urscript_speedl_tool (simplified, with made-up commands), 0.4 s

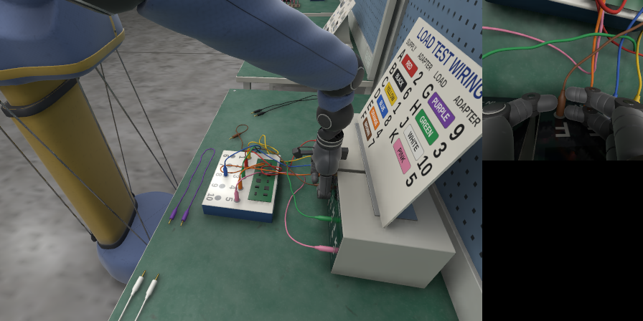R 202 568 542, 5 99 14, 13 -14 98, 10, tips 0 -19 159, 15 13 160, -15 14 161. Base. Camera 1416, -3 65 76, 100 5 0

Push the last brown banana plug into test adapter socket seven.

speedl(in_tool([0.000, 0.000, 0.000, 0.00, 0.00, 0.00]), a=5)
rq_move(228)
set_thumb([0.000, 0.000, -0.002])
set_index([0.000, 0.007, 0.000])
set_middle([0.000, 0.007, -0.003])
set_base([0.000, 0.000, 0.000])
